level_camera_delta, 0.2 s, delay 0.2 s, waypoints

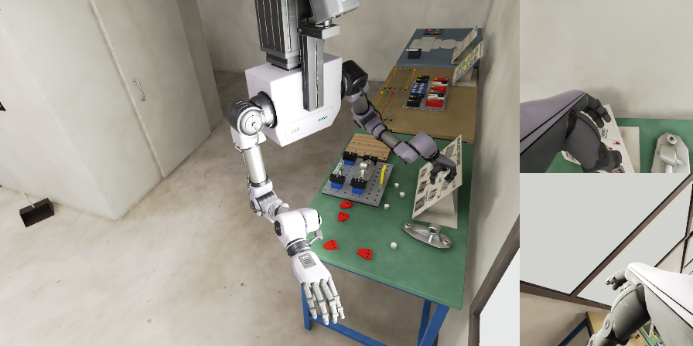R 66 747 412, 9 84 -53, 37 -53 -77, 96, tips 15 -12 123, 26 105 124, 5 106 125, -16 106 122, -40 102 103. L 650 882 995, 1 100 -3, -99 1 -13, 48, tips 15 -15 124, 23 -79 125, 5 -78 125, -11 -40 66, -27 -38 59. Base. Camera 1152, -8 60 80, 99 13 0

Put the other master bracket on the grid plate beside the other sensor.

R499500499 L498500495500500500499t500500500i500500500m500500500r500500499l500500500 B501500500
